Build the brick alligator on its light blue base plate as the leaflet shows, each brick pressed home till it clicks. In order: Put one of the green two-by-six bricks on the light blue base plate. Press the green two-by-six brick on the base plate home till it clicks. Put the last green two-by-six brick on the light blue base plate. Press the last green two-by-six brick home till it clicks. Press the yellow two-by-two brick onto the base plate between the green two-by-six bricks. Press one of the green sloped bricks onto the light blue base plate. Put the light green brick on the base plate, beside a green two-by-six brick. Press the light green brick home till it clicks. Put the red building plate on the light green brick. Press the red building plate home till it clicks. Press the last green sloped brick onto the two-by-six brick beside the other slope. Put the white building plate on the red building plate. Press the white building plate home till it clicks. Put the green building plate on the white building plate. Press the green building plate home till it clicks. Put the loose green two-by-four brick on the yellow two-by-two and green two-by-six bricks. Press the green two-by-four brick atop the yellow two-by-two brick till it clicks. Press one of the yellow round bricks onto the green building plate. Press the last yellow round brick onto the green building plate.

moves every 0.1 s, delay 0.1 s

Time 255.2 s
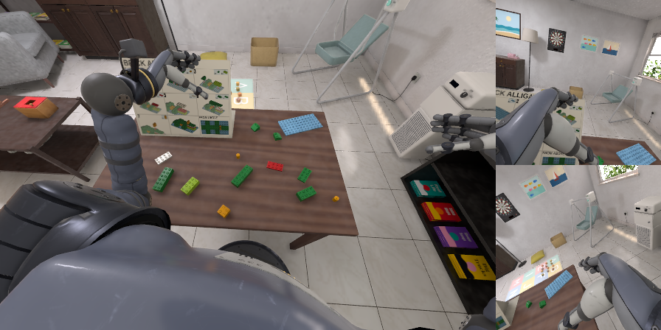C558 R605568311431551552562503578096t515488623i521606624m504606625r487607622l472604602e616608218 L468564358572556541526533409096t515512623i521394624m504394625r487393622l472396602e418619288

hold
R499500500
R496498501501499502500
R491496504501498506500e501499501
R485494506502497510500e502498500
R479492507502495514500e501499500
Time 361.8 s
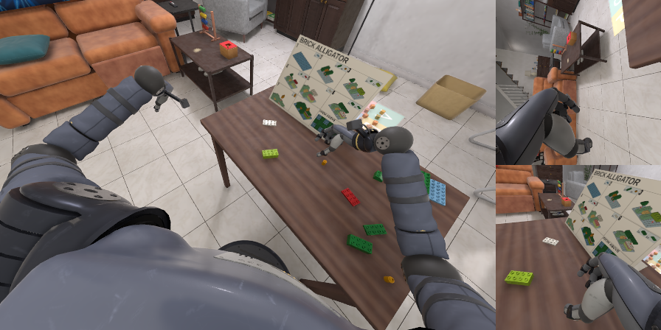C558 R564621344452588505509500600036t515511625i515582625m507544574r490541566l479539560e603612245 L413609389444582510481500402034t515487624i515420625m506456574r490460566l479461559e387581297

R448507510500491500500
R448509510500492500500
R449512510500492500500
R454517509500492500500e483498517
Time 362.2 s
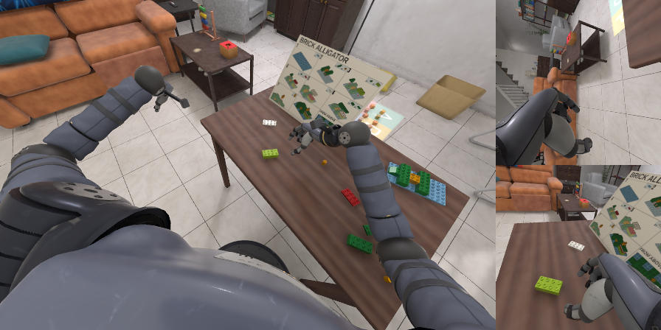C558 R538625349453588497494500600036t515511625i515582625m507544574r490541566l479539560e590614257 L413609389444582510481500402034t515487624i515420625m506456574r490460566l479461559e387581297

R461520508500493500500e491495514
R475519505e493498507
R488517502501499500500
R496510500
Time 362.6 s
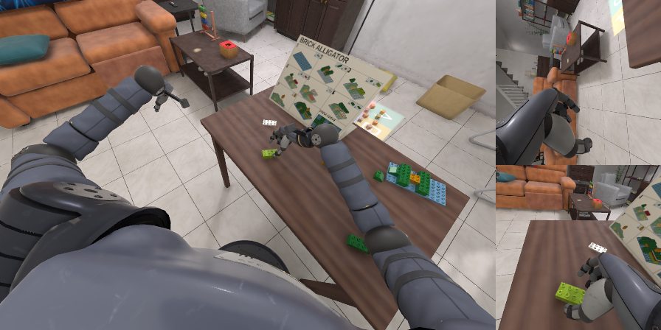C558 R526634351453588494488500599036t515511625i515582625m507544574r490541566l479539560e586613260 L413609389444582510481500402034t515487624i515420625m506456574r490460566l479461559e387581297

R499503500500500500500
hold
hold
R501505499t500504500i500496500
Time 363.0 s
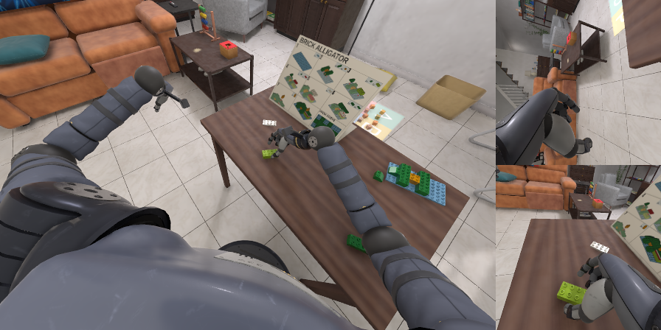C558 R526634351453588494487500599036t515511625i515582625m507544574r490541566l479539560e586613260 L413609389444582510481500402034t515487624i515420625m506456574r490460566l479461559e387581297

R501510499i500495500
R500512500t500504500i500495500
R500510500t500504500i500495500
R500506500t500504500i500496500
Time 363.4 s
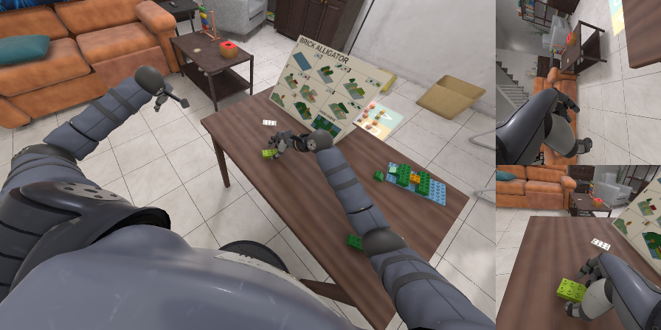C558 R526639351453588494487500599029t515516625i515577625m507544574r490541566l479539560e585614259 L413609389444582510481500402034t515487624i515420625m506456574r490460566l479461559e387581297

R500503500t500504500i500495500
Rt500504500i500496500
Rt500504500i500496500
Rt500505500i500496500
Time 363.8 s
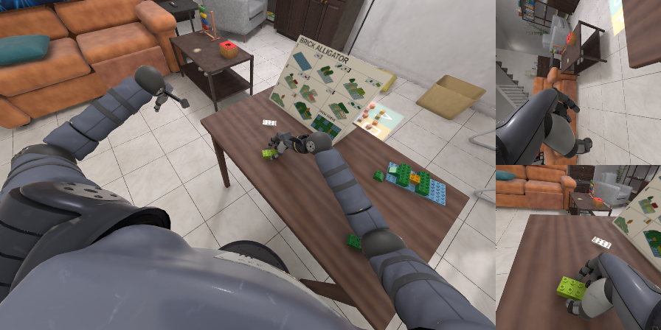C558 R526640351453588494487500599023t515520625i515572625m507544574r490541566l479539560e585615259 L413609389444582510481500402034t515487624i515420625m506456574r490460566l479461559e387581297

Rt500505500i500496500
Rt500505500i500496500
Rt500505500i500496500
Rt500506499i500494499
Rt501518495i502482495m500500498r500500498l500500498
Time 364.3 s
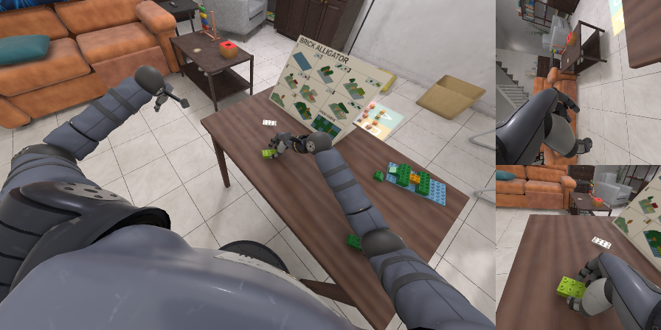C558 R526640351453588494488500599016t515525625i515568626m507544574r490541566l479539560e585615259 L413609389444582510481500402034t515487624i515420625m506456574r490460566l479461559e387581297

Rt503529489i505472489m500500497r500500497l501500497
Rt503531488i505469487m500500497
R501499500t503532488i504467486m500500497r500500497l501501497
R502493499m500500497r500500497
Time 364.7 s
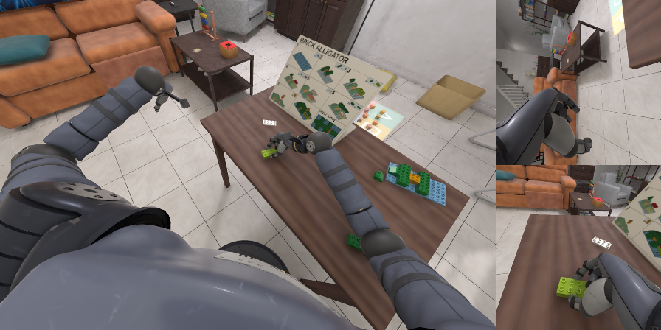C558 R526640351453588494488500599012t513528624i521567626m507544571r490541563l479539557e585615259 L413609389444582510481500402034t515487624i515420625m506456574r490460566l479461559e387581297

R505487498t507531488m500500497l500500498
R515481496500502500500t508531488m500500497r500500497l500500498
R526477493500503500500
R536477489500504500500t507532487i503468486m500500497r500501497l500501498
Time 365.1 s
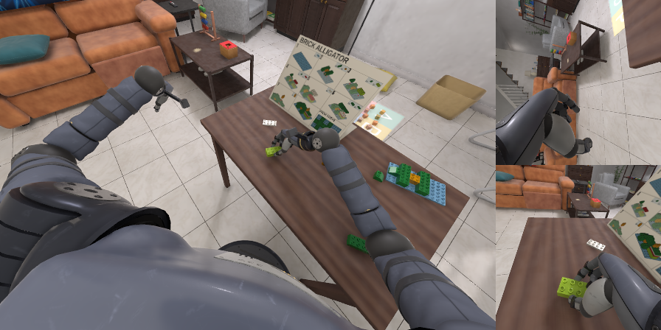C558 R530633350453588495490500599013t514527624i517567625m507544567r490541560l479540554e588614258 L413610389444582510481500402034t515487624i515420625m506456574r490460566l479461559e387581297

R544480487500506500500
R549485485500507500500
R550488485500507500500m500501498r499501498l500501498
R550490485500506500500
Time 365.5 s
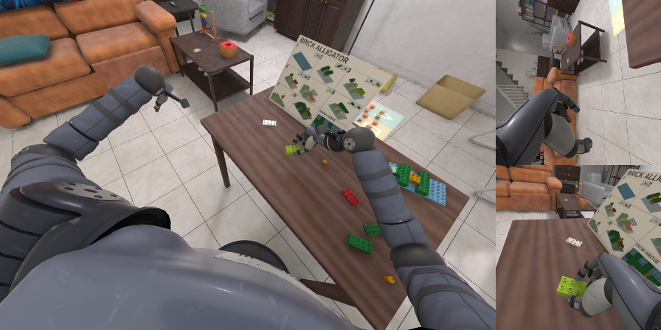C558 R553625344453588501500499600013t515527624i518567625m507544564r490542557l479541552e602611249 L413609389444582510481500402034t515487624i515420625m506456574r490460566l479461559e387581297

R551491485500506500500
R551493486500507500500
R551494485499507500500t506532488i503468487r500501500
R551495485500506500500
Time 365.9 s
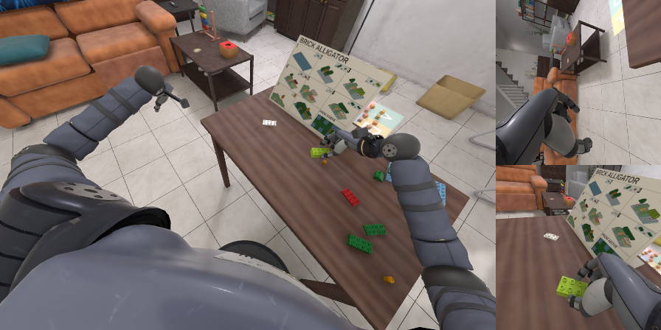C558 R575621338454588505510500599014t516527624i517567625m507545563r490542556l478542551e612608238 L413609389444582510481500402034t515487624i515420625m506456574r490460566l479461559e387581297

R551496485500506500500
R551497485500507500500
R551498485500507500500
R551499485500507500500t501532488
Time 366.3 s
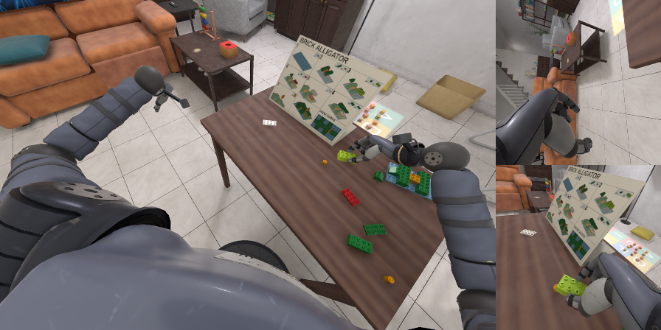C558 R595620332454588510519499598013t520527624i515567625m507545563r490543556l478542551e618604229 L413609389444582510481500402034t515487624i515420625m506456574r490460566l479461559e387581297

R552499485500507500500
R552500485500507500500
R551501485500507500500t500531488
R551501485500507500500
